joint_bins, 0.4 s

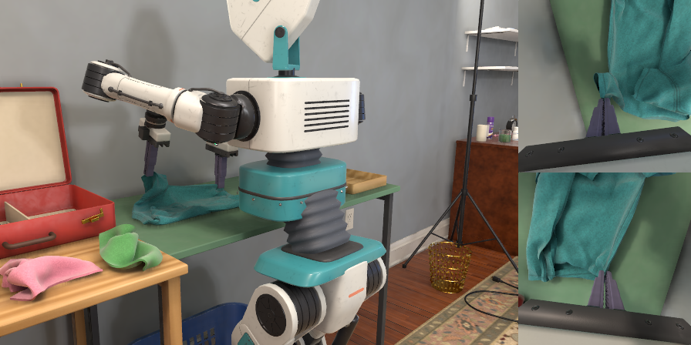R joints 83 30 -86 91 -102 88 -29, 521 -129 45, 12 -1 -99, 99 0 12, 5. L joints 107 29 -109 92 -92 71 -29, 569 127 120, 32 0 -95, -94 6 -32, 2. Torso joints 311. Base. Camera -747 855 421, 72 -67 -20, -68 -73 0

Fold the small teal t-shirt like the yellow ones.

128 134 127 144 121 125 139 13 137 139 125 160 124 128 151 0 128 128 128 128
